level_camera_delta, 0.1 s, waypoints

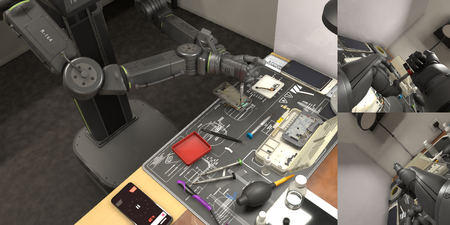R 186 600 689, 94 1 34, 34 2 -94, 0, tips 45 84 65, 19 39 47, 4 37 44, -10 35 39, -24 37 53. L 138 674 685, 1 0 -100, -100 -1 -1, 13, tips 14 -21 91, 15 -57 92, 5 -37 62, -9 -34 55, -18 -33 50. Base. Camera 763, -8 75 66, 99 11 0

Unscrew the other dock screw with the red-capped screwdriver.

R501501499500500501500t500500500i500502499m500502499r500501499l500501499 L537500495500514500501t500500500i500500500m500500499r500500500l501500499 B500500500
